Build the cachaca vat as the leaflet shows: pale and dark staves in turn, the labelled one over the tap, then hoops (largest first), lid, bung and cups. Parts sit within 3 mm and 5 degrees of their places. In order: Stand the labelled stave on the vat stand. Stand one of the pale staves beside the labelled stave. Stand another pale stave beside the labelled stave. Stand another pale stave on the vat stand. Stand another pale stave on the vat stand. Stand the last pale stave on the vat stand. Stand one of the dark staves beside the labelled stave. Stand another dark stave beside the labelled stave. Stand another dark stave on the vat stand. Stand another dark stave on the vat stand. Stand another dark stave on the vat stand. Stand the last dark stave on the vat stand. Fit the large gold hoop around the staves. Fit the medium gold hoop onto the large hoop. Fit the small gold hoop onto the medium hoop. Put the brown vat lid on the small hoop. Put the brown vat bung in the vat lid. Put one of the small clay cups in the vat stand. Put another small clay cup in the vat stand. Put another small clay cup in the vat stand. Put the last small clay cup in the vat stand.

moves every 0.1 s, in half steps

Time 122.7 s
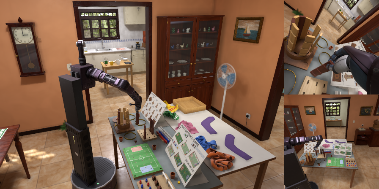C522 R483720680500600500483500599004t514535604i518551604m503550603r491534556l482533550e459628622

R467484532501420501500
R468486530501420501500
R468486530499418501500
R465486531499418501500
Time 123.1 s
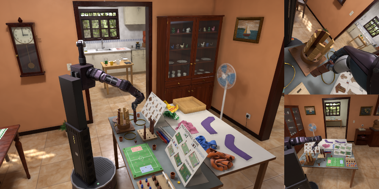C522 R477717686499600500433499574004t514535604i518551604m503550603r491534556l482533550e462632629

R465488531499418501500
R465490531500420500500
R467490532500424500500
R468494530500430500500
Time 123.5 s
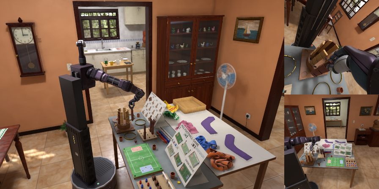C522 R470715692499600500404499527004t514535604i518551604m503550603r491534556l482533550e465636639

R471508522497448500500
R473524513497466500500
R470526508500484500500
R466522506e502504510
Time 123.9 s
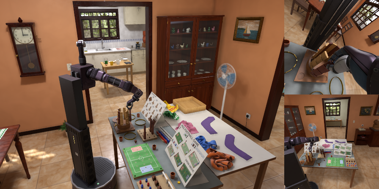C522 R465719694499600499400499506004t514535604i518551604m503550603r491534556l482533550e466640646

R475512503500500500500e500500503
hold
hold
hold
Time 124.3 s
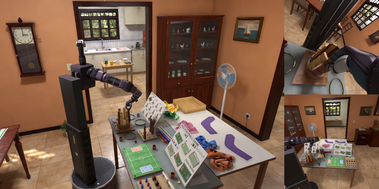C522 R463720694499600499400499506004t514535604i518551604m503550603r491534556l482533550e466640647

hold
R497498500
R494498500
R492498500
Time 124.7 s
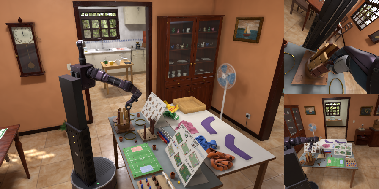C522 R462720694499600499400499506004t514535604i518551604m503550603r491534556l482533550e466640646

R489500500
R489500500
R490498502
R493498502
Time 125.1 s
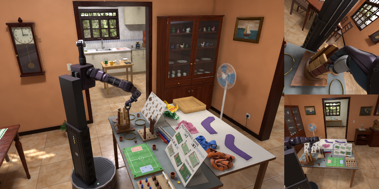C522 R461720694499600499400499506004t514535604i518551604m503550603r491534556l482533550e466640646

R493498502
R493500502
R493502502
R496504502
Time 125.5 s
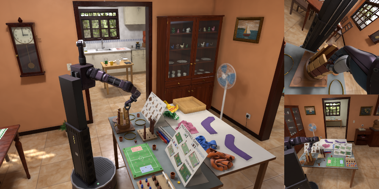C522 R460721695499600499400499506004t514535604i518551604m503550603r491534556l482533550e466640646

R497506500
R499506501
R499506501
R497506500
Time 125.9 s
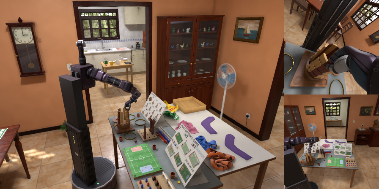C522 R460722695499600499400499506004t514535604i518551604m503550603r491534556l482533550e466640646

R497508500
R497510500
R497510500
R499510501
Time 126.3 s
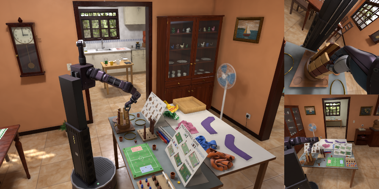C522 R460724694499600499400499506004t514535604i518551604m503550603r491534556l482533550e465642647

R499508501
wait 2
Rt500511496i500495498m500496498
R499498501t500504499i500498500m500499500
Rt500499500i500501500m500501500
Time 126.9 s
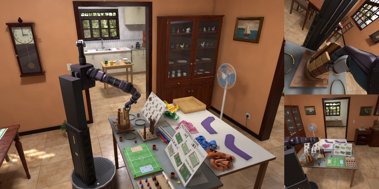C522 R460725695499600499400499506005t514534604i519552605m502550603r491534556l482533550e465642648

R497494500t500497500i500503500m500503500
R497476500t500495500i500505500m500505500
R499458499500504500500t499486499i500509500m501510501
R503456494499516499500t499488500i501506501m502507502
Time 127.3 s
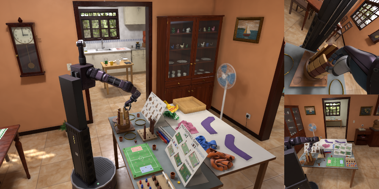C522 R460720694499600499400499508022t514525604i519559605m503558604r491534556l482533550e466640645

R508466486497528500500t499492500i501501500m502502501
R523484470496546502500m502500501
R537498452494560503500
R544508442494572503500
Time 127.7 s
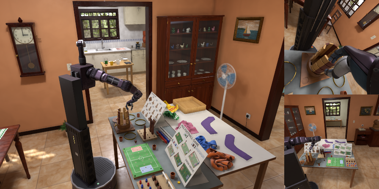C522 R466717687497600496409499542027t513520604i520559605m505559605r491534556l482533550e464635637

R544510440494576503500
R544512440493580504500
R544512442493582504500
R544512445494582506500
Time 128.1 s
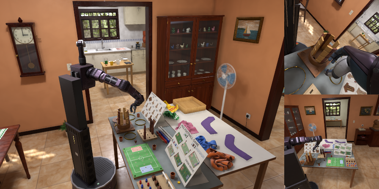C522 R475719675491599495446500584027t513520604i520559605m505559605r491534556l482533550e461631627

R543512447496582507500
R541512445499580507500i500501500
R541514445499582507500
R541512445499582507500
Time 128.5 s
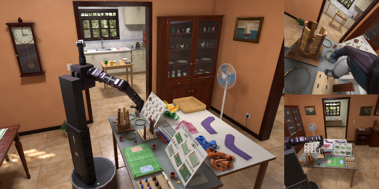C522 R484722664484599501501499600027t513520604i520560605m505559605r491534556l482533550e458628621

R543512444499582507500
R541514442502582507500
R542516441503582506500
R545516438503582506500
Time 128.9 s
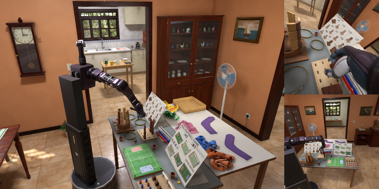C522 R493725652482598512556500583028t513520604i520560605m505559605r491534556l482533550e456627618

R547518437504580504500
R541520445506568503500
R536520454504556501500
R525522468504536501500
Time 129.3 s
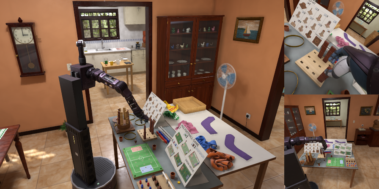C522 R501729641487597522587500550028t513520604i520560605m505559605r491534556l482533550e455629617

R514522483501518501500
R506514494500506500500
hold
R499500504
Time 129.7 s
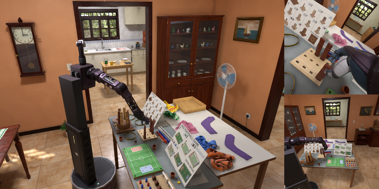C522 R503732639488597523589500546028t513520604i520560605m505559605r491534556l482533550e455633618

hold
hold
hold
R497512503
R497524503
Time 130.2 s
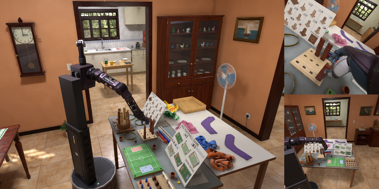C522 R503732639488597523589500546028t513520604i520560605m505559605r491534556l482533550e455634618

R497530503
R497526503e500526517
hold
R499504501
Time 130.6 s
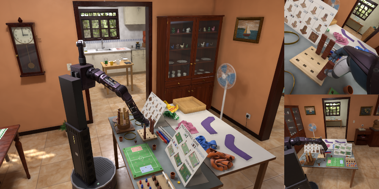C522 R503738640488596523589500546028t513520604i520560605m505559605r491534556l482533550e455639621

hold
hold
hold
R497498503t500506501i499497501m498496501
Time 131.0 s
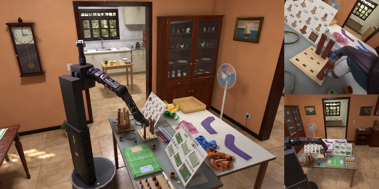C522 R503738639488597523589500546027t513520604i520560605m505559605r491534556l482533550e455640621

Rt500509500i499494499m498493497
Rt500510499i499493498m498493497
Rt501512498i499493498m500493497
Rt502511498i500495499m500494498
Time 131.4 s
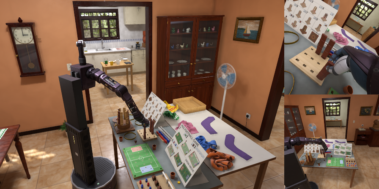C522 R503738639488597523589500546007t514532604i518552603m503551602r491534556l482533550e455640621

Rt502510498i500495500m500495499
Rt501512497i500495499m500494498
Rt501514495i499494498
Rt500516494m501494497
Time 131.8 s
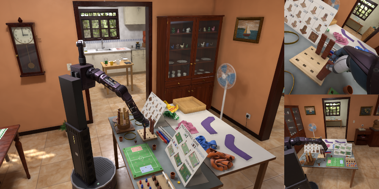C522 R503738639488597523589500546004t515534604i518551604m503549602r491534556l482533550e455640621

hold
Rt500515494
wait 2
R499490501
R499480501
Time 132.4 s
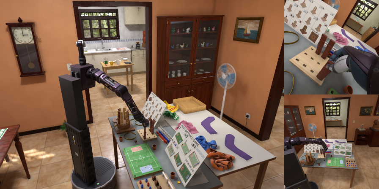C522 R503738639488597523589500546004t514535604i518552604m504549602r491534556l482533550e455639621

R499468501
R497464503
R497472503
hold
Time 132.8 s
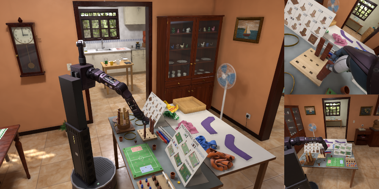C522 R503732639488597523589500546004t514535604i518552604m504549602r491534556l482533550e455633618

hold
hold
hold
R481494515500488500500
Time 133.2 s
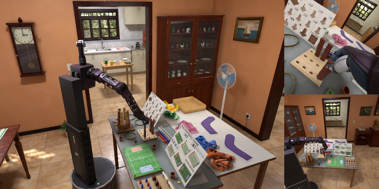C522 R503732639488597523589500546004t514535604i518552604m504549602r491534556l482533550e455633618

R462488528500472500500
R444482544500454500500
R433480553501440501500
R426478560501428501500
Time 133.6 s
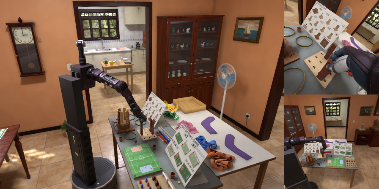C522 R493729647482597519572500569004t514535604i518552604m504549602r491534556l482533550e455628617

R424478560501422501500
R424478560501420501500
R426478557500420503500
R426478560500418503500
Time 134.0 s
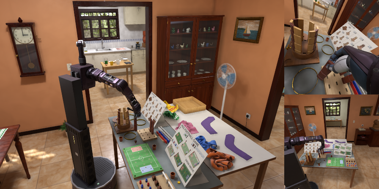C522 R478725658474596507525500597004t514535604i518552604m504549602r491534556l482533550e456626617

R425480561499418501500
R421480566499420501500
R418480568499422501500
R424482568499438501500
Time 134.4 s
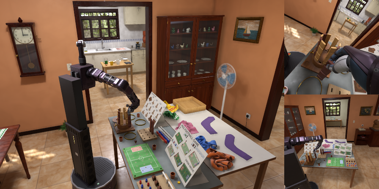C522 R462721670474596492470500595004t514535604i518552604m504549602r491534556l482533550e458627620

R432488565499454501500
R453498552501476501500
R470504540
R486504523
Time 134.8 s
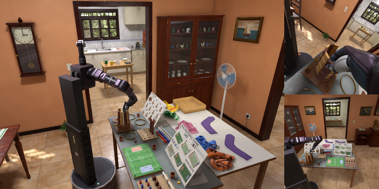C522 R452720680476596486450500587004t514535604i518552604m504549602r491534556l482533550e460631625

R495502509
hold
hold
hold
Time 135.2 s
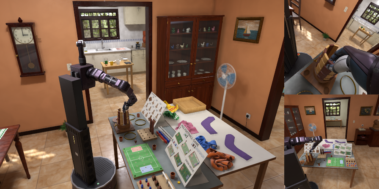C522 R452720681476596487451500587004t514535604i518552604m504549602r491534556l482533550e460632625

hold
hold
hold
R497500500
hold
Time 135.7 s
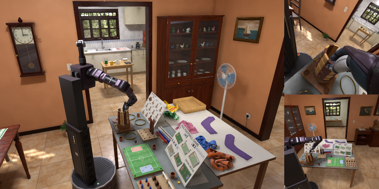C522 R452720681476596487451500587004t514535604i518552604m504549602r491534556l482533550e460632625

hold
hold
R496498504
R494498506
R492498509
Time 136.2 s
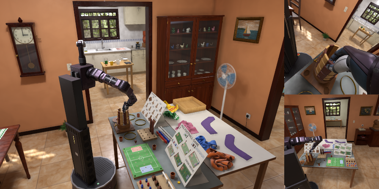C522 R451720681476596487451500587004t514535604i518552604m504549602r491534556l482533550e460632625

R493500510
R493500510
R496500510
R495498509
